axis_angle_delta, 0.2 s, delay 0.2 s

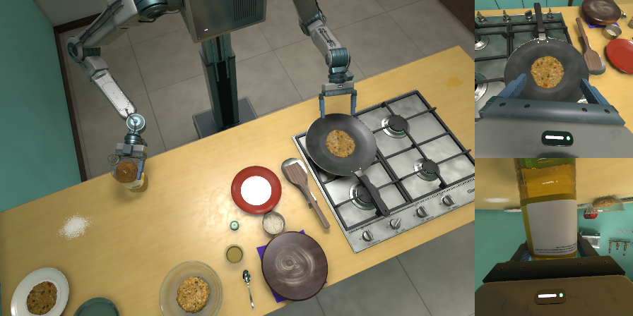R 429 -556 121, 86 -46 -21, 47 88 0, 81. L 514 297 161, 72 -19 -67, -26 -97 0, 110. Camera 974 -273 1167, -39 12 -91, 37 93 -4

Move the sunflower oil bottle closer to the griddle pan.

right position: 0.0 0.3 1.6; rotation: 0.81 0.07 -0.58 0.1; gripper: 7.1
left position: 0.0 0.0 0.0
